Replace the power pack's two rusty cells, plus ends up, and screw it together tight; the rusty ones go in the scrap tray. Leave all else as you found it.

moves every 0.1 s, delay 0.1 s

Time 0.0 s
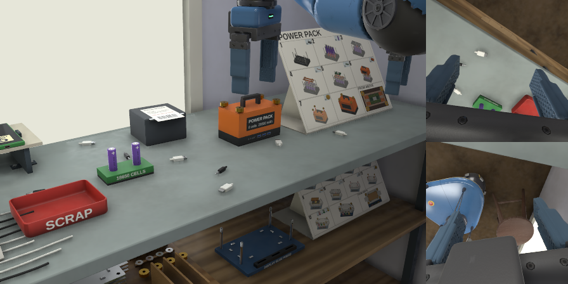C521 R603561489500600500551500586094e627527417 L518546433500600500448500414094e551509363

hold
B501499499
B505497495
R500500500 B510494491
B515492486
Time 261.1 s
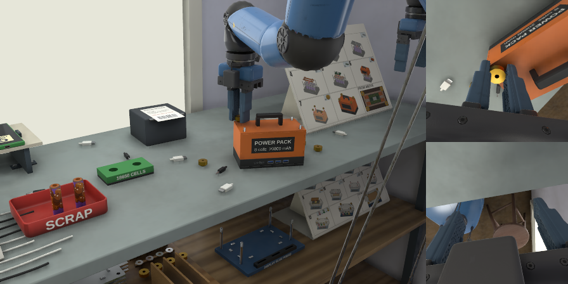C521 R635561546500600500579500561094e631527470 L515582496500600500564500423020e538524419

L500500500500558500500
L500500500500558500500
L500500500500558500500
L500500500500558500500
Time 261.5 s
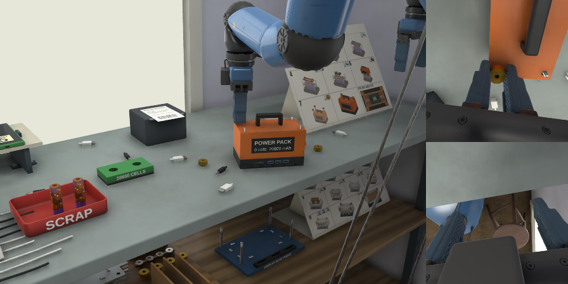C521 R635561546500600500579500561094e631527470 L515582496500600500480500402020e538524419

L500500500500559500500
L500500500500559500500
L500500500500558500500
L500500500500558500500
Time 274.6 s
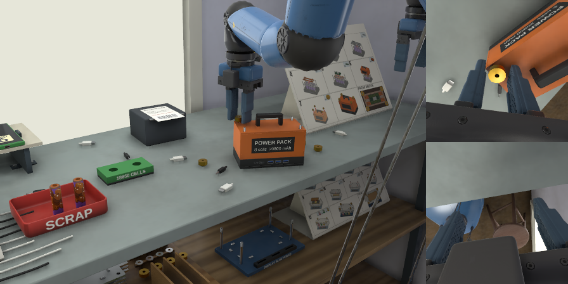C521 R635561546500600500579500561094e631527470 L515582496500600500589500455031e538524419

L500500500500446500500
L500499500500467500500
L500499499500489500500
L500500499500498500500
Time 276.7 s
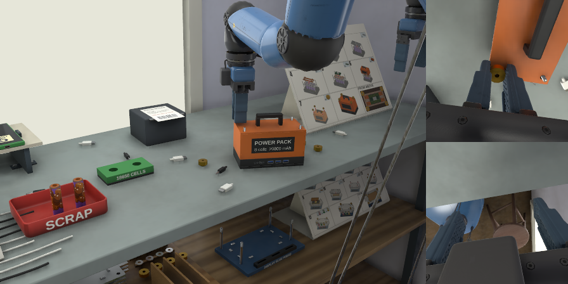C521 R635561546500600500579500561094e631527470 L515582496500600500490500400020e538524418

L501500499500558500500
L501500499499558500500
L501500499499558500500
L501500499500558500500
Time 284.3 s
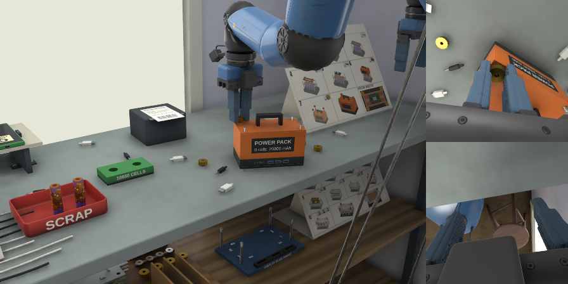C521 R635561546500600500579500561094e631527470 L515582496500600500587500549020e538524419

hold
hold
hold
L500493500
L500483500
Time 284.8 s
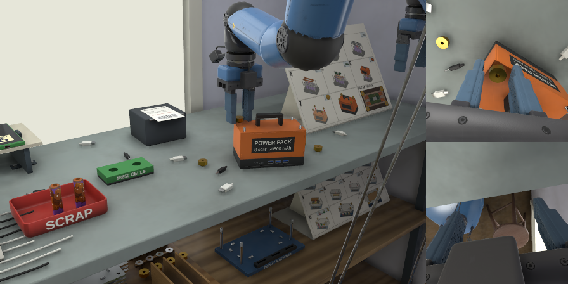C521 R635561546500600500579500561094e631527470 L515582495500600499587500549035e538524419

L501479500500499500500
L503480501500496500500
L511485502500488500500
L522492504500476500500
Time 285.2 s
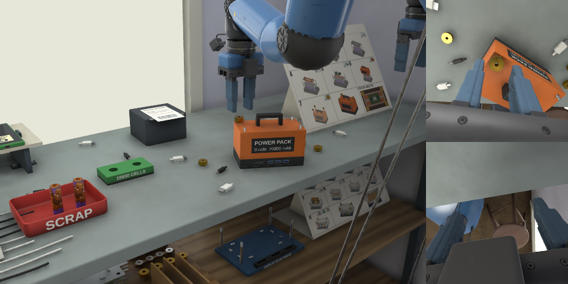C521 R635561546500600500579500561094e631527470 L517574496500600500585500553035e538524419

L533498505500465500500
L540499507500457500500
L543500508500452500500
L544500508500451500500
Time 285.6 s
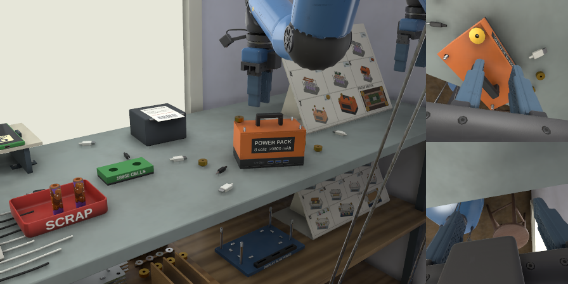C521 R635561546500600500579500561094e631527470 L532572499500600500543500590035e542524420

L544500507500451500500
L543500507501451500500
L540506507501455500500
L535516506500461499500
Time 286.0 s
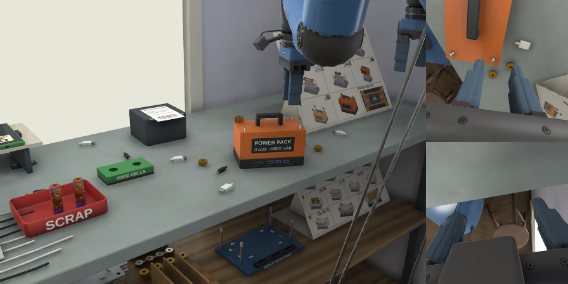C521 R635561546500600500579500561094e631527470 L551573502499600500470499595035e548523423

L530527505500466499500
L525538504500471499500
L518539503500479500500
L510530502501489500500
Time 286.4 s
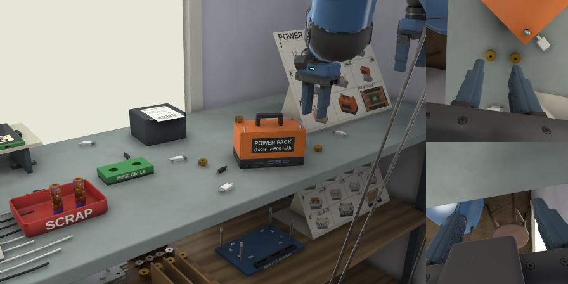C521 R635561546500600500579500561094e631527470 L564587505500600499429500570035e551521427

L504520500501495499500
L502511499
L502504500
L501501500
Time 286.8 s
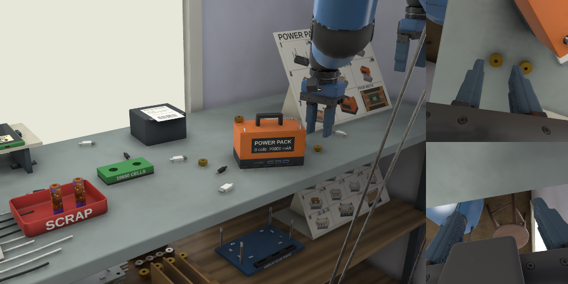C521 R635561546500600500579500561094e631527470 L566595505500600500424500565035e552521428

hold
hold
hold
L500507500
L500515499500500501500
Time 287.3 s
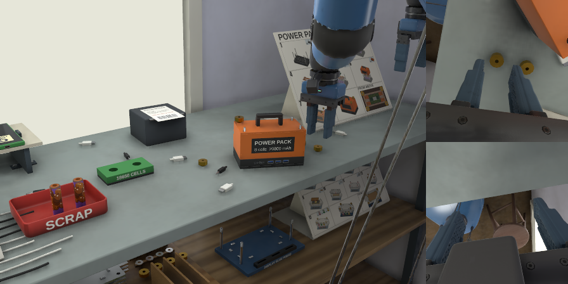C521 R635561546500600500579500561094e631527470 L566595505500600500424500565035e552521428

L500518499
L500517500
L500514500
L500510500
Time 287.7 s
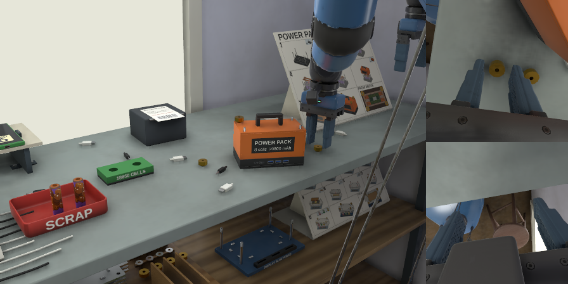C521 R635561546500600500579500561094e631527470 L566603505499600500424500565035e552520430

L500505500
hold
hold
L500500499500500500478
hold
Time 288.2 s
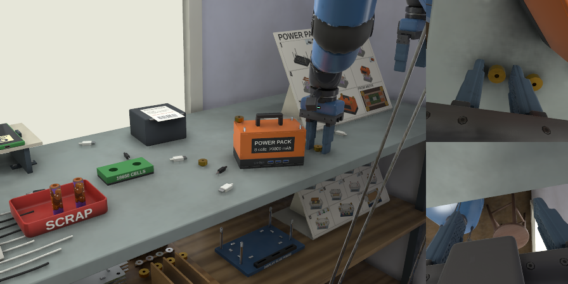C521 R635561546500600500579500561094e631527470 L566605505499600500424500565035e552520431

L500499500
hold
hold
hold
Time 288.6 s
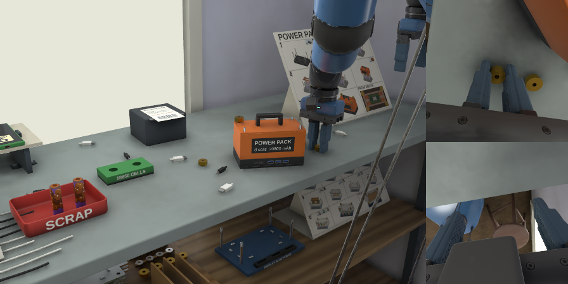C521 R635561546500600500579500561094e631527470 L566605505499600500424500565020e552520431

L500498500500500500492
L500488500
L500476500
L500461500
L500451499500499500500
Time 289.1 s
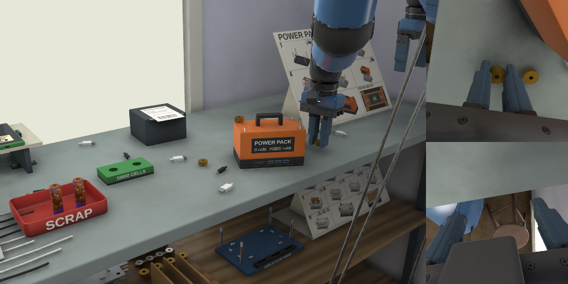C521 R635561547500600500579500561094e631527470 L566597505499600500424499565020e552521427

L500451499500496500500
L499459497499490500500
L496473495499475500500
L494487493500461500500
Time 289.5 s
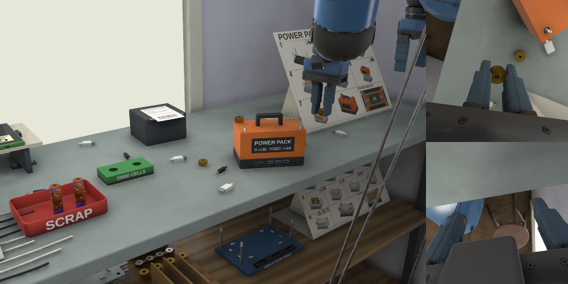C521 R635561546500600500579500561094e631527470 L566577504500600500416499555020e551522425

L492494491500454500500
L492496490500452500500
L492497490500451500500
L492497490500450500500
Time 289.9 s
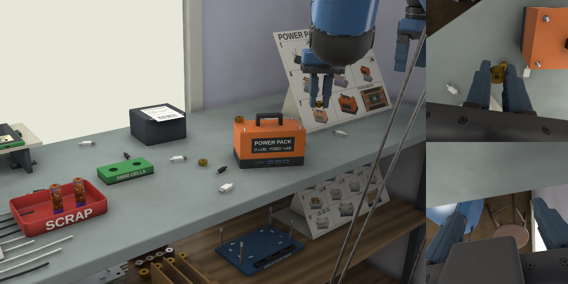C521 R635561546500600500579500561094e631527470 L563575500500600500401500487020e550524421

L492497490500450500500
L493496491500451500500
L492496490500451500500
L492496490500450500500
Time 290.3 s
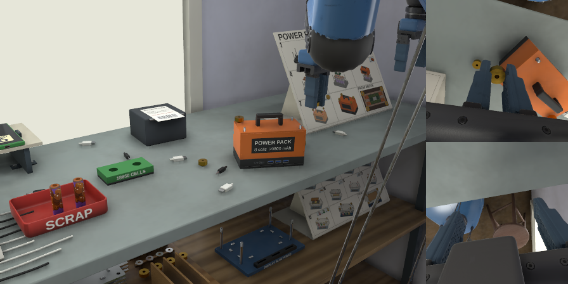C521 R635561546500600500579500561094e631527470 L559573496500600500437500422020e548525416

L492496490500450500500
L493497490500451500500
L493497490500451501500
L492497490500450501500
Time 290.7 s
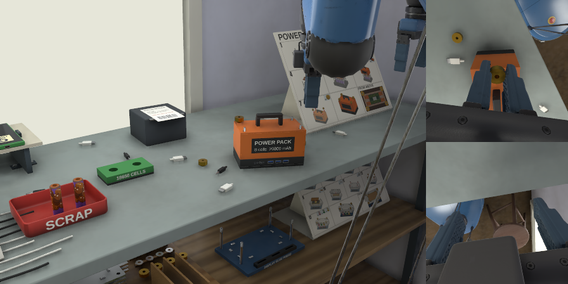C521 R635561546500600500579500561094e631527470 L556572491500600500509500400020e547526412

L492496490500450500500
L492496490500451500500
L492497490500452500500
L493499491500455501500
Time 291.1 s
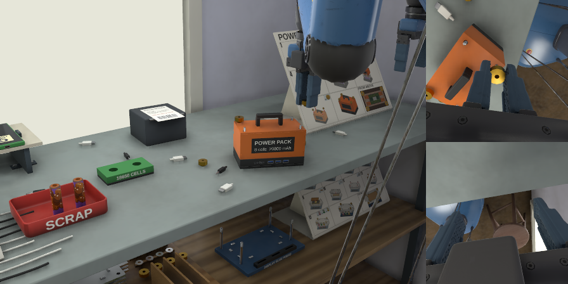C521 R635561546500600500579500561094e631527470 L552570486500600500575500434020e546527408

L495505494500467501500
L497511497500481500500
L498510499500492500500
L498506499501498500500
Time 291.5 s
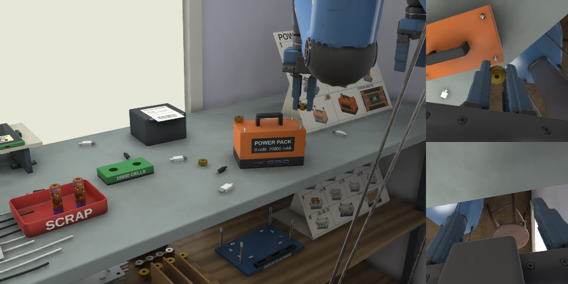C521 R635561546500600500579500561094e631527470 L550573484500600499596500472020e546527406

L499503500
L499501500500500500500
hold
hold
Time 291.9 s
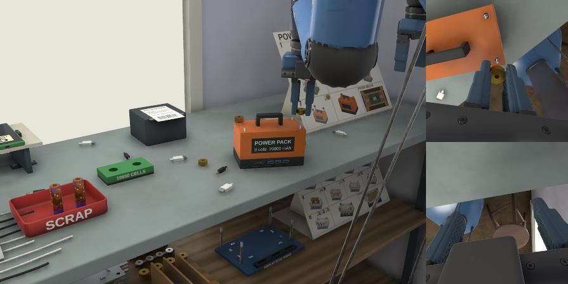C521 R635561546500600500579500561094e631527470 L550574484500600500596500473020e546527405

hold
L502505500
L503511499
L502513499
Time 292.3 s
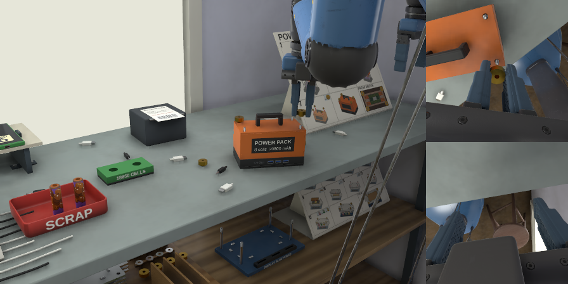C521 R635561546500600500579500561094e631527470 L550577484500600500596500473020e546527405

L500513500
L499511500
L499508500
L500505499
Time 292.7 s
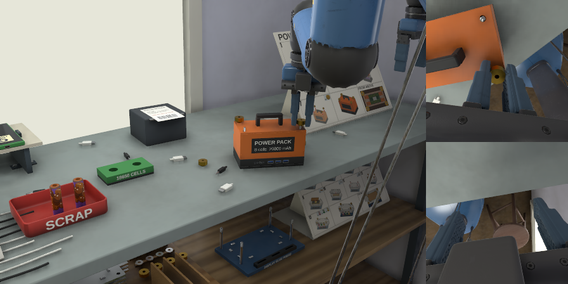C521 R635561546500600500579500561094e631527470 L550582484500600500596500473020e546527405

hold
hold
hold
L500500500500525499500
L500500500500549499500
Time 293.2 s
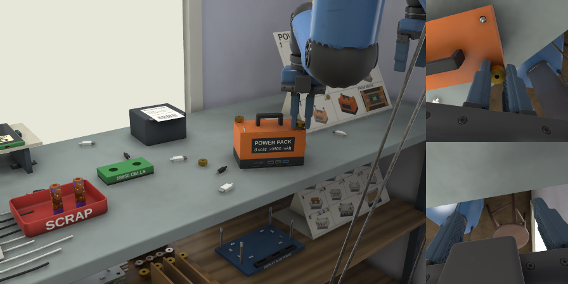C521 R635561546500600500579500561094e631527470 L550582484500600500595500467020e546527404

L500500500500557500500
L500500500500558500500
L500500500500558500500
L500500500500558500500
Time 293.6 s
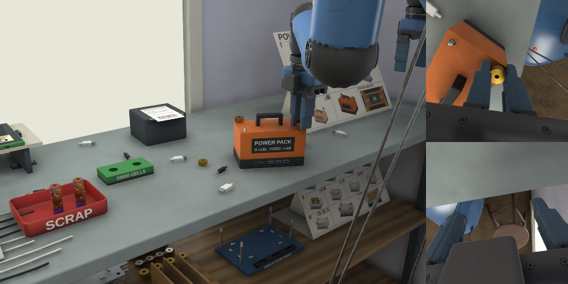C521 R635561546500600500579500561094e631527470 L550582484500600500535500406020e546527404

L500500500500558500500
L500500500500558500500
L500500500500559500500
L500500500500558500500
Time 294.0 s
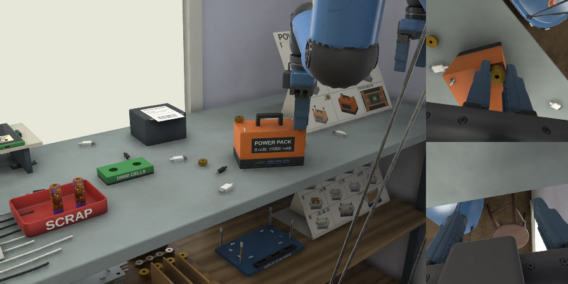C521 R635561546500600500579500561094e631527470 L550582484500600500449500414020e546527404

L500500500500558500500
L500500500500558500500
L500500500500558500500
L500500500500558500500
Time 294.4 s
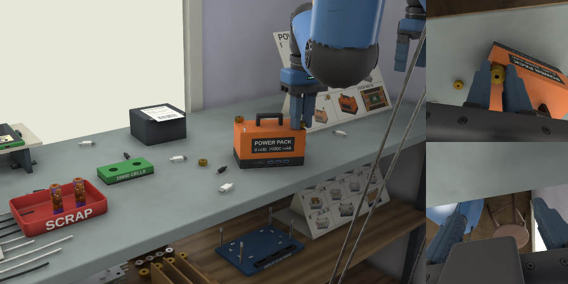C521 R635561546500600500579500561094e631527470 L550582484500600500401500486020e546527404

L500500500500558500500
L500500500500558500500
L501500500500558500500
L501500500500558500500
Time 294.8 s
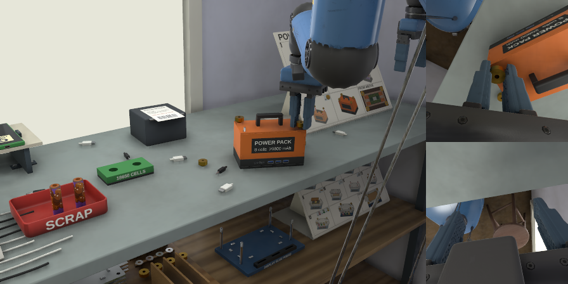C521 R635561546500600500579500561094e631527470 L550582484500600500427500569020e546527404

L501500500500559500500
L501500500500559500500
L501500500500558500500
L501500500500558500500
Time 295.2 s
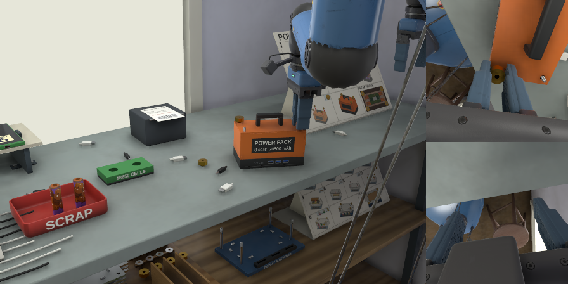C521 R635561546500600500579500561094e631527470 L550582484500600500508500600020e546527404

L501500500500558500500
L501500500500558500500
L501500500500558500500
L501500500500554500500
